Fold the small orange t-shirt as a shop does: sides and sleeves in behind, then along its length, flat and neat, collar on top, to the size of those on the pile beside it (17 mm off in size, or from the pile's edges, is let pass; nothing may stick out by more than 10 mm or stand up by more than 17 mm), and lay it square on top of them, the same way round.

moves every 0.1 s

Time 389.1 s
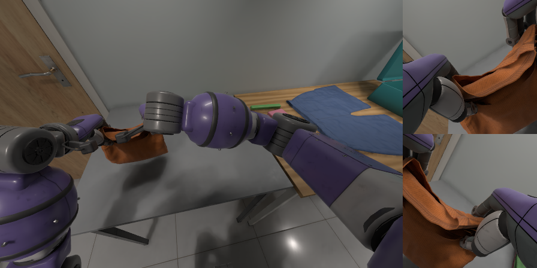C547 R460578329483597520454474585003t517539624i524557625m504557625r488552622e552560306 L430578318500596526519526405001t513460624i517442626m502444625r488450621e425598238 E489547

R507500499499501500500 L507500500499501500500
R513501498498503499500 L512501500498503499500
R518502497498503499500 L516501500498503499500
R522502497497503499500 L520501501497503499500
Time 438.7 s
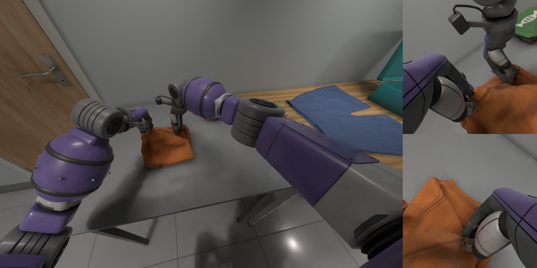C547 R471613361500591458469539586002t516540622i521556624m504558624r487556621e531550307 L451590339505599516506515401001t516459623i521443625m504442625r488447622e417587253 E489547

Rt500499501
Rt499497501i500501501r500498500
Rt499496501r500498500
hold
Rt500497501
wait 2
Rt500499500i500501500
hold
Rm500500501
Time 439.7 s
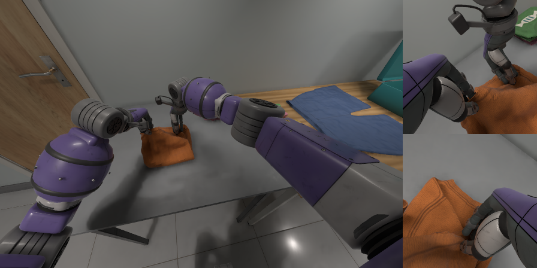C547 R471613361500591458469539586008t515534624i521557625m504558624r487553621e531550307 L451590339505599516506515401001t516459623i521443625m504442625r488447622e417587253 E489547

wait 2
R501500500501500500500
R502499499t500499501i500501501m500501500r500502500
R502500498501500501500t500495501i500506501m500506500r500509501
R501501498502500501500t500497501i500505501m500504500r500509500
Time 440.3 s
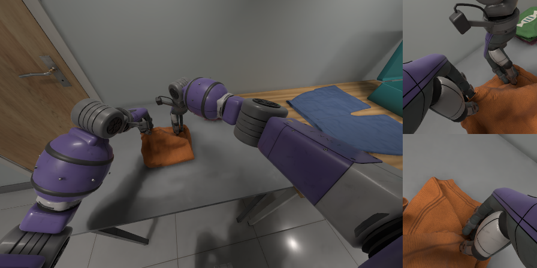C547 R471613361499591460468538587012t515532624i521559626m504560625r487556622e533551308 L451590339506599516506515401001t516459623i521443625m504442625r488447622e417587253 E489547

R502502498t500493500i500509500m500509500r501508500
R501501498501500500500t500499500i500502500m500501500r500504500
R501502498503500500500t500495500i500505500m500506500r500508500
R500503498505500501500t500499500i500501500m500501500r500504500
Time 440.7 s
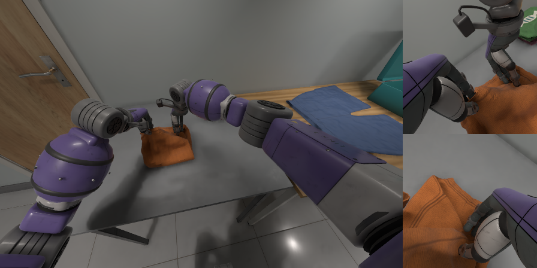C547 R472614360499593463468535588023t515528625i521566626m504566625r488565622e537552308 L451590339506599516506515401001t516459623i521443625m504442625r488447622e417587253 E489547

R500504497507500502500t500493500i500507500m500507500r500508500
R501504497509500502500t500499500i500501500m500501500r500501500
R501504497510500502500t500494500i500506500m500505500r500505500
R500503497511500502500t500499500i500501500m500501500r500501500
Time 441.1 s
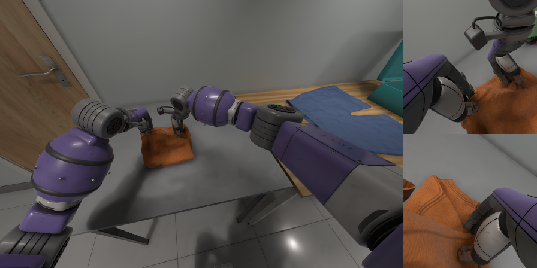C547 R472616360496597475468523592032t515524625i521570626m504570625r488571622e544555308 L451590339506599516506515401001t516459623i521443625m504442625r488447622e417587253 E489547

R500504497510500502500t500496500i500504500m500504500r500504500
R500503497509500502500
R500502498507500502500
R500502499505500501500
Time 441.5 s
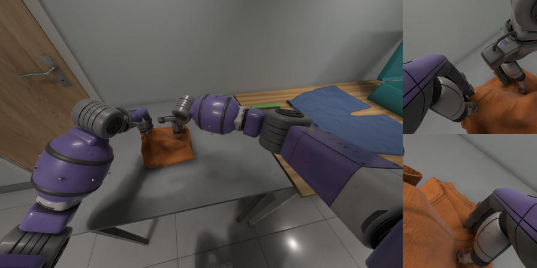C547 R472617359493599488467509594039t515520625i521574626m504574626r488575622e550558307 L451590339506599516506515401001t516459623i521443625m504442625r488447622e417587253 E489547

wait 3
Rt500499500
hold
hold
R501498500t500499500
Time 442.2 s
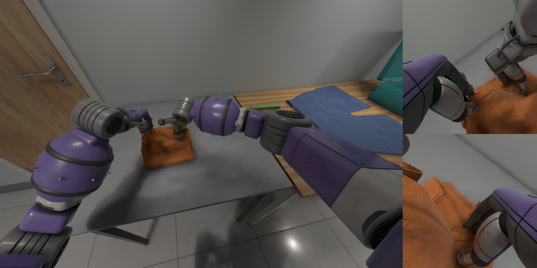C547 R472617359493599490467507594040t515520625i521574626m504574626r488575622e550558307 L451590339505599516506515401001t516459623i521443625m504442625r488447622e417587253 E489547

R501494500499500500500t500498500m500501500r500501500
R502489500498500500500i500501500
R502485499497500499500t500499500
R503482498496500499500t500499500i500502500m500502500r500502500
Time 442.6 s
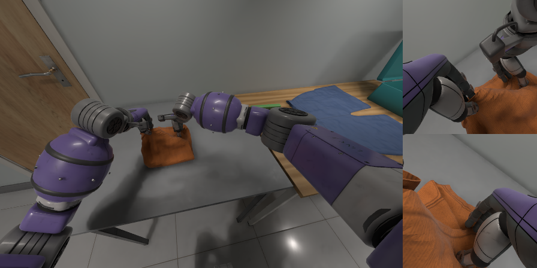C547 R472613359494599488467510594042t515518625i521575626m504575626r488576622e551556307 L451590339505599516506515401001t516459623i521443625m504442625r488447622e417587253 E489547

R503481497496499499500m500501500r500501500e503487505
R503484497496500499500t500498500i500503500m500503500r500503500e503488504 Le497498500
R502488497497500500500t500499500i500501500m500501500r500501500
R502492495t500496500i500503500m500503500r500504500
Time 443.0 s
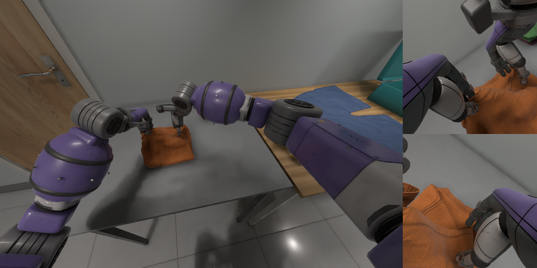C547 R474606357495598482467515593046t515517625i521577626m504578626r488578622e552552309 L451590339505599516506516401001t516459623i521443625m504442625r488447622e417586253 E489547

R503495493501500500500t500499500i500500499m500500499r500501500
R505497491502500500500t500495500i500505500m500505500r500505500
R505498489502500500500t500499500i500501500m500501500r500501500
R505498489t500494500i500506500m500506500r500505500
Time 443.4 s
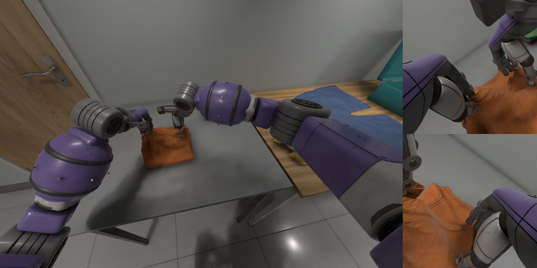C547 R475605354494599484467513594053t515513625i521581626m504581625r487582622e556552308 L451590339506599516506515401001t516459623i521443625m504442625r488447622e417586253 E489547

R504499489501500500500t500499500i500501500m500501500r500501500
R504499490501500500500t500495500i500505500m500505500r500505500
R503500492t500499500i500501500m500501500r500501500
R502502496t500496500i500504500m500504500r500504500
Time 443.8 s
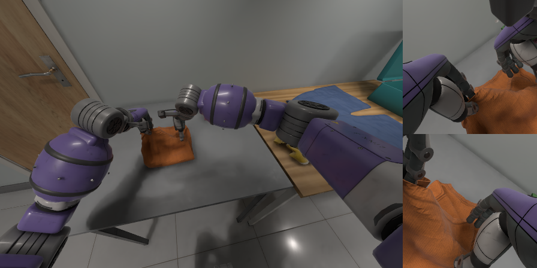C547 R477604350494599486467511594060t514509625i521585626m504585625r487585622e559552308 L451590339506599516506515401001t516459623i521443625m504442625r488447622e416586253 E489547

R501505498500500500500t501498500i500501500m500501500r500501500
R500509499t501497500i500502500m500502500r500502500
R500512499
R500514499t500499500
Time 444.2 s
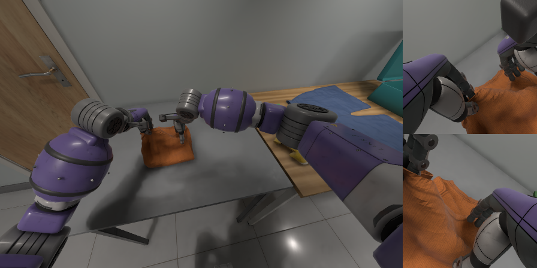C547 R477607349494599486467511594065t515507625i521586626m504587625r487587622e560554307 L451590339505599516506515401001t516459623i521443625m504442625r488447622e417586253 E489547

R500515499i500501500m500501500r500501500
R500512499
R500508500e501501499
R500504500e501499500
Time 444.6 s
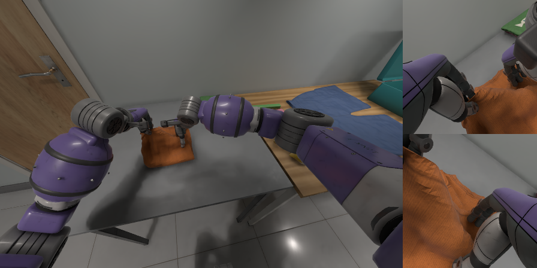C547 R477613349494599486467512594066t515506625i521587626m504587625r487588622e559557306 L451590339505599516506515401001t516459623i521443625m504442625r488447622e417586253 E489547

R500501500e501499500
hold
hold
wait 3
R500501500501500501500t500502500i500498500m500498500r500497500
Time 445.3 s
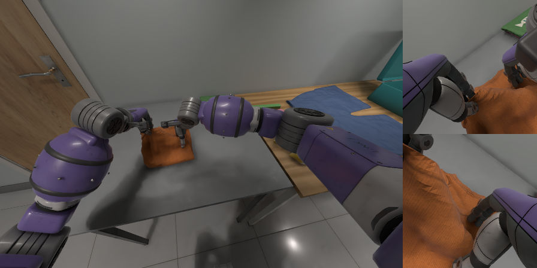C547 R477613349494599486467511594066t515506625i521587626m504587625r487588622e560556306 L451590339506599516506515401001t516459623i521443625m504442625r488447622e417586253 E489547

R500502500502500501500t500503500i500499500m500499500r500494500
R500502500502500500500t500508500i499496500m500498500
R501502500502500500500t500512500i499494500m500496500r500496500
R501501500503500500500t500511499i500494499r500497500
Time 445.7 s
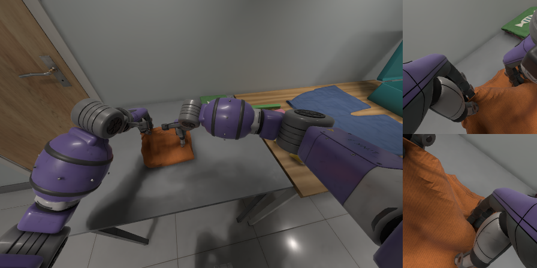C547 R477614349493599489467508594052t515516625i521582626m504584625r487582622e560557306 L451590339506599516506515401001t516459623i521443625m504442625r488447622e417586253 E489547

R501501501503500501500t500509499i500493500m500494500r500495500
R500502501503500501500t500508498i500493499m500493499r500493500
R500502500503500501500t500507499i500493500m500493499r500493500
R500501500t500507499i500494499m500494499r500494500
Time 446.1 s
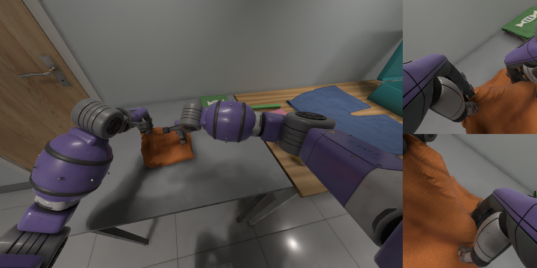C547 R477614349492599494467504594036t515525623i521574625m504577625r487575622e561558305 L451590339506599516506515401001t516459623i521443625m504442625r488447622e417586253 E489547

R500500501500500500500t500505500i500495500m500495500r500495500
Rt500505499i500495499m500495500r500496500
Rt500504499i500496500m500496500r500496500
R500500500t500505499i500496500m500496500r500496500
